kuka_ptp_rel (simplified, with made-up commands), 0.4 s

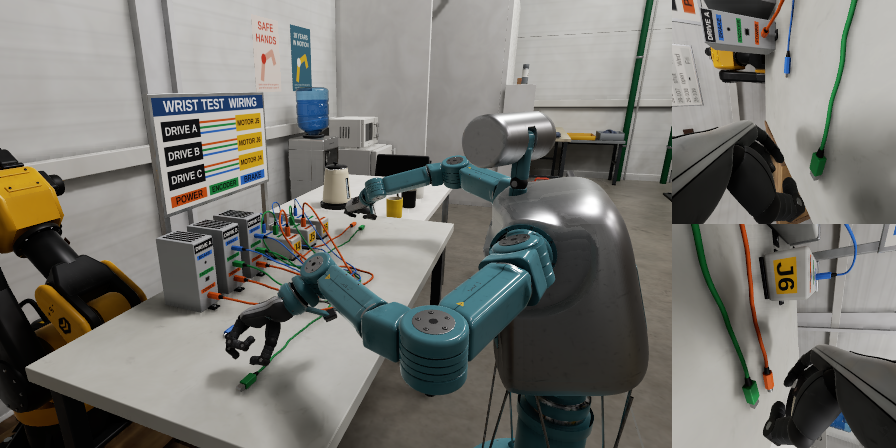R joints 120 47 -117 75 45 -64 31, 707 -484 48, 0 -70 -71, 100 -1 1, 15, tips 17 26 107, 17 68 108, 6 44 74. L joints 86 74 -70 114 30 -80 22, 578 492 50, 7 71 -70, -100 9 -1, 15, tips 17 -26 106, 17 -68 108, 6 -43 74. Torso joints 143. Base. Camera 140 1039 530, 39 -87 -30, -92 -40 -2

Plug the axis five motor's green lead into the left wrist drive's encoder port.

R: PTP_REL {A1 0.52, A2 0.69, A3 -0.02, A4 1.26, A5 -0.31, A6 -0.49, A7 0.31}
R: GRIP(15.0)
L: PTP_REL {A1 0.06, A2 0.58, A3 0.13, A4 0.83, A5 0.09, A6 -0.20, A7 0.21}
L: GRIP(14.9)
SET_base({forward -7.7, left -0.6, turn_left 0.06})
